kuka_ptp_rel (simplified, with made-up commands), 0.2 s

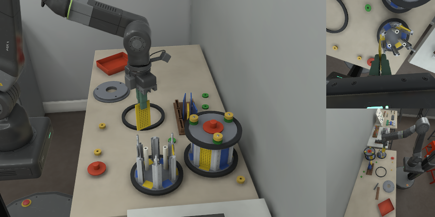R joints 3 28 83 0 68 147, 534 -93 266, 0 0 -100, 49 -87 0, 3. Torso joints 445. Base. Camera 545 -994 903, 5 81 -59, 100 -7 -2

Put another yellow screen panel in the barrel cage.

PTP_REL {A1 0.63, A2 2.04, A3 0.84, A4 -0.27, A5 -2.87, A6 -0.26}
GRIP(0.2)
